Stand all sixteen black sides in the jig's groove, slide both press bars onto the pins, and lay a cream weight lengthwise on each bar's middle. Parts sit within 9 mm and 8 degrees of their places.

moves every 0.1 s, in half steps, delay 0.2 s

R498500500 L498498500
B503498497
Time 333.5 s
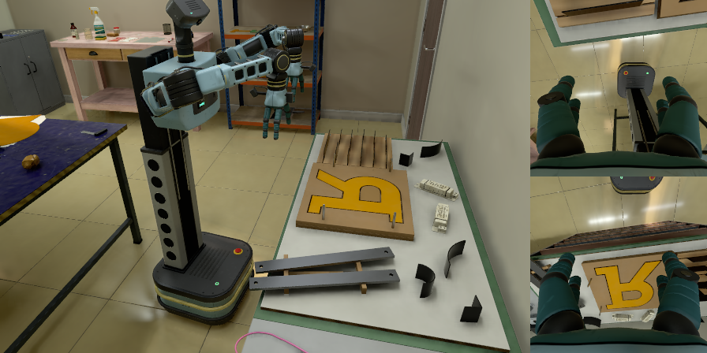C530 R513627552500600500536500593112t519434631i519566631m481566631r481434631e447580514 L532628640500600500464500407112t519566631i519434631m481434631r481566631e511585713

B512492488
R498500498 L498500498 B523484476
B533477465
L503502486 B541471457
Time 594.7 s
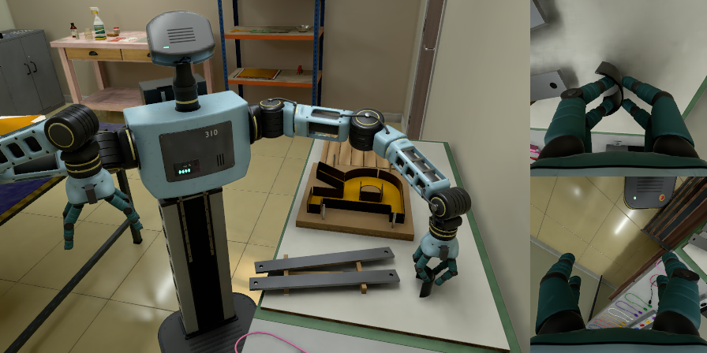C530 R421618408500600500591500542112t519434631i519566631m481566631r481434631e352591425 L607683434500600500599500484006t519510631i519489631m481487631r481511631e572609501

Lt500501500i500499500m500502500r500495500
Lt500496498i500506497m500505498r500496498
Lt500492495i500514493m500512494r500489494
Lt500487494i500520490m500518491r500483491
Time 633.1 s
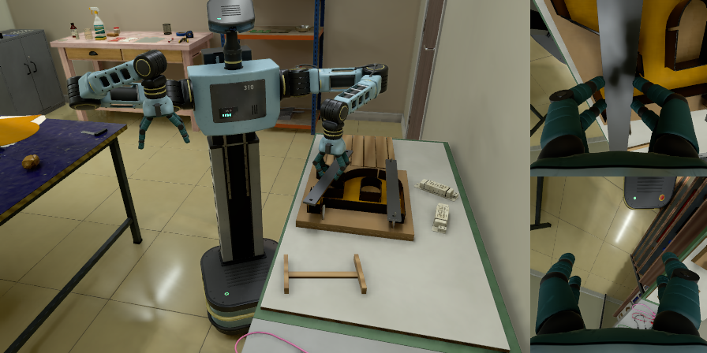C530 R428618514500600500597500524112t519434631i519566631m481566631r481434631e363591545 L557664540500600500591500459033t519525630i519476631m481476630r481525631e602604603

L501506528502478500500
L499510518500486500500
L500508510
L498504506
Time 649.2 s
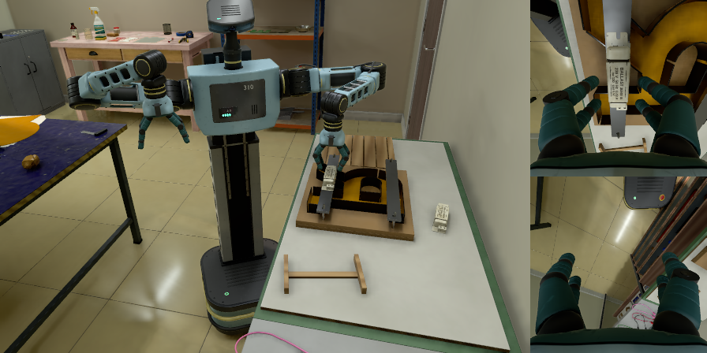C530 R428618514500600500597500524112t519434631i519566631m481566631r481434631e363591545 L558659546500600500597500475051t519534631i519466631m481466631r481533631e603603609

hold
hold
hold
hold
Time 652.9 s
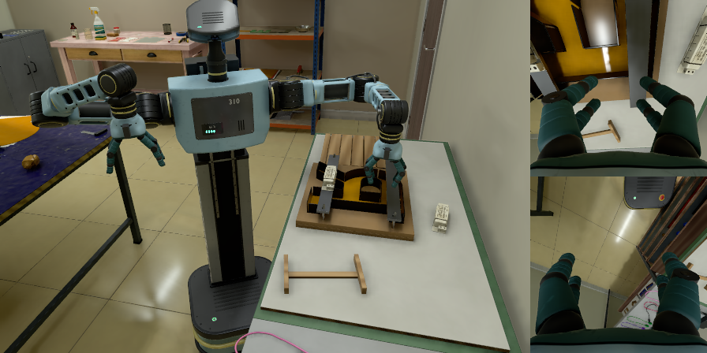C530 R417618479500600500597500524112t519434631i519566631m481566631r481434631e353591510 L600657512498600501593502464054t519535631i519465631m481465631r481535631e591608588

L640500508500508496500
L624500508500508498500
L606498505
L580498504498504496500
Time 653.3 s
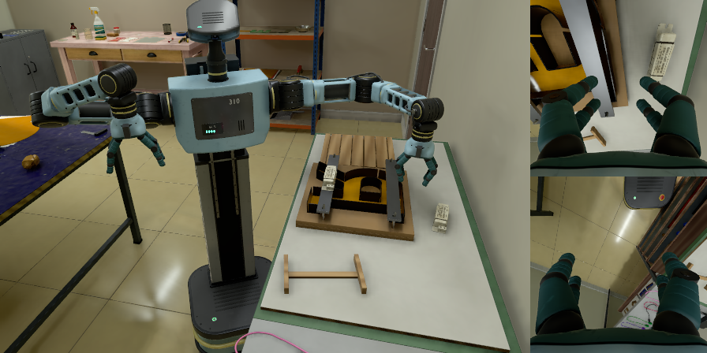C530 R417618479500600500597500524112t519434631i519566631m481566631r481434631e353591510 L623657514498600500591501460054t519535631i519465631m481465631r481535631e592606582

L556498503500504496500
L534498502
L520496501
hold
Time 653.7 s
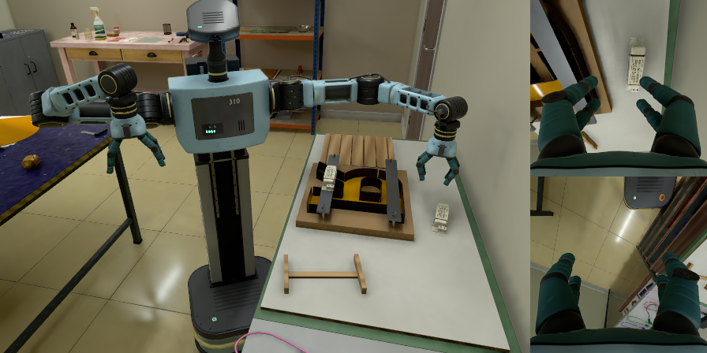C530 R417618479500600500597500524112t519434631i519566631m481566631r481434631e353591510 L636657514499600500590501457054t519535631i519465631m481465631r481535631e593605576

hold
hold
hold
L500506500
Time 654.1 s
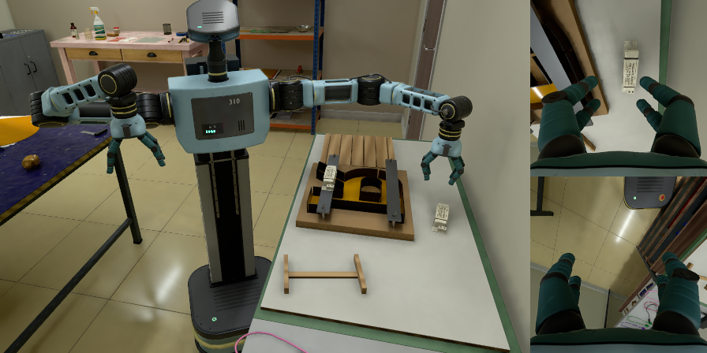C530 R417618479500600500597500524112t519434631i519566631m481566631r481434631e353591510 L638657514500600500590501457054t519535631i519465631m481465631r481535631e593605576

L502516496
L508534490
L513550483
L519572477
L523590473
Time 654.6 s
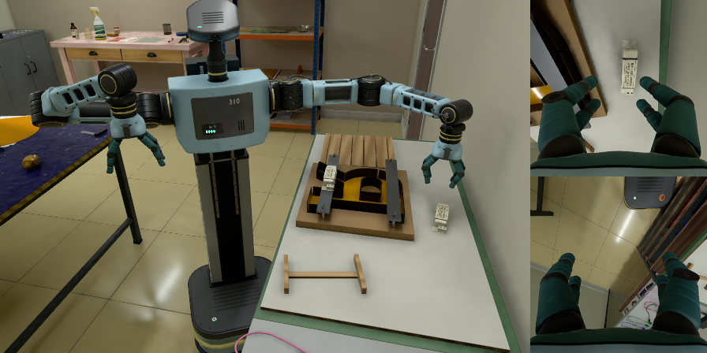C530 R417618479500600500597500524112t519434631i519566631m481566631r481434631e353591510 L639661513499600501590501457054t519535631i519465631m481465631r481535631e593606573

L521600477
L515600483498502498500
R498500502 L508586490
L504570498t500495500i500505500m500505500r500495500
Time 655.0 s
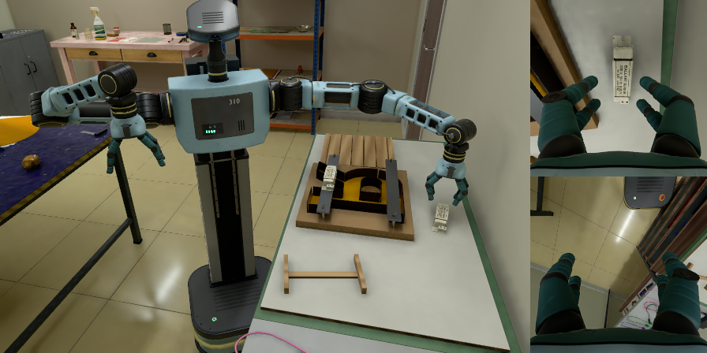C530 R417618479500600500597500524112t519434631i519566631m481566631r481434631e353591510 L643677509499600501590501456054t519535631i519465631m481465631r481535631e592609564

L500548502
L498532502t500495500i500505500m500505500r500495500
L498518502t500495500i500505500m500505500r500495500
Lt500495500i500505500m500505500r500495500
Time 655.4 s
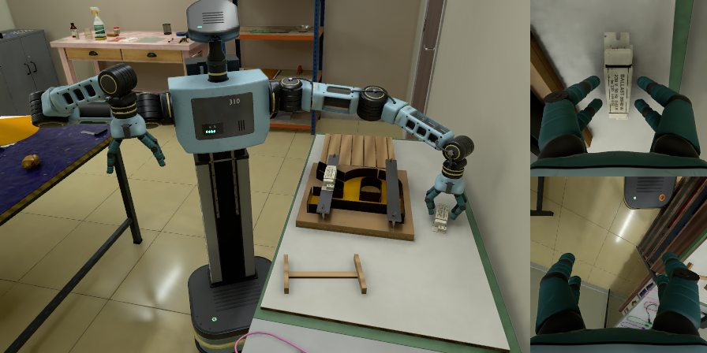C530 R417618479500600500597500524112t519434631i519566631m481566631r481434631e353591510 L644686508500600500590500456046t519531631i519469631m481469631r481531631e591613561

Lt500495500i500505500m500505500r500495500
Lt500495500i500506500m500505500r500495500
Lt500495500i500506500m500505500r500495500
Lt500500501i500501500m500501500r500495500
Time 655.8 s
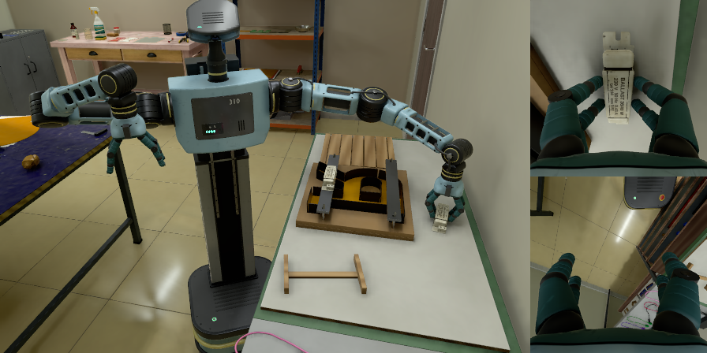C530 R417618479500600500597500524112t519434631i519566631m481566631r481434631e353591510 L644688508500600500590500456035t519525631i519474631m481474631r481526631e591613561

Lt500494498i500511497m500510497r500491498
Lt500482493i500529488m500528489r500473489
Lt500471486i500543476m500542476r500460477
Lt500470485i500545473m500545473r500457474
Lt500471486
hold
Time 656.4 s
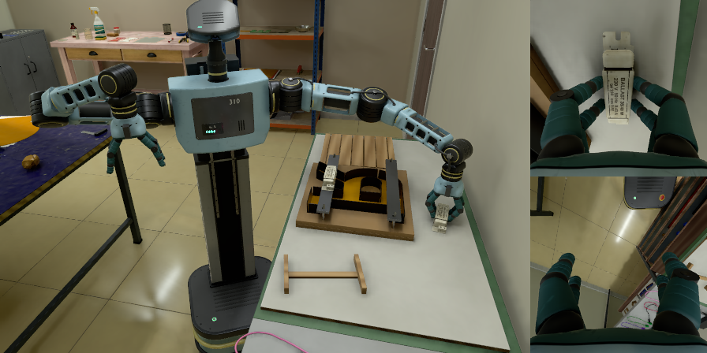C530 R417618479500600500597500524112t519434631i519566631m481566631r481434631e353591510 L644688508500600500590500456030t519522630i519476631m481476631r481523631e591613561

hold
L496486502
L496476502
L498460500
L498444502
L498420502
